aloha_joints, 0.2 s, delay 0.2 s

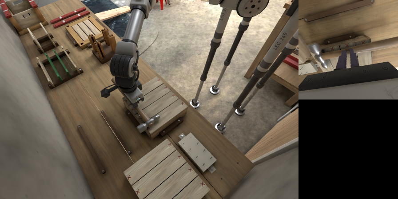R joints 44 104 -106 88 -76 76 40, 805 -25 102, -1 -2 -100, 1 -100 2, 12. Torso joints 652. Base. Camera 932 329 686, -27 -47 -84, -81 59 -7
[0.767, 1.811, -1.847, 1.532, -1.321, 1.334, 0.693, 0.11, 0.652, 0.000, 0.000, 0.000]

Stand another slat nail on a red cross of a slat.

[0.770, 1.827, -1.833, 1.533, -1.306, 1.349, 0.689, 0.00, 0.652, 0.000, 0.000, 0.000]
